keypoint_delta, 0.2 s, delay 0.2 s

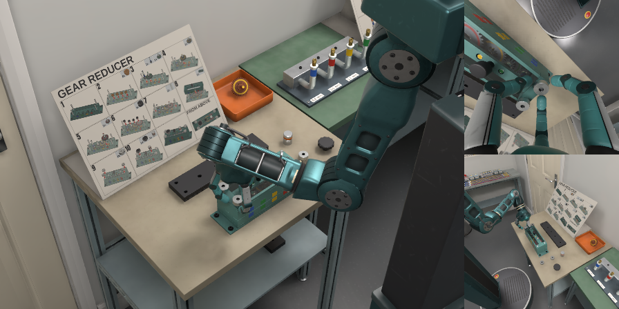R -1 1148 1002, 0 100 0, -62 0 -79, 37, tips 0 -27 152, 23 14 153, -23 13 152. Base. Camera 1243, -1 71 71, 100 1 0

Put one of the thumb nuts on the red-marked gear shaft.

R527466532501501505497500496t500500500i500500500m499500500 B500500500
